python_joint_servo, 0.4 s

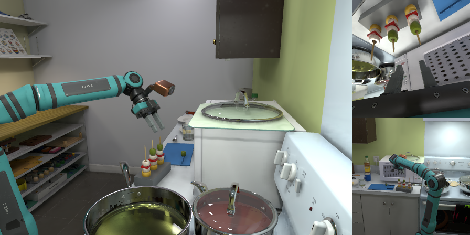R joints -40 -14 101 -36 81 73, 519 220 209, 53 -31 -79, 51 86 1, 35. Base. Camera 642 -783 491, -5 97 -23, 100 5 -2
arm.servo_j([-0.705, -0.245, 1.756, -0.625, 1.412, 1.272])
arm.gripper.move(0.035)
base.move(0.000, 0.000, 0.000)

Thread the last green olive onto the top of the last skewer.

arm.servo_j([-0.784, -0.041, 1.633, -0.659, 1.533, 1.568])
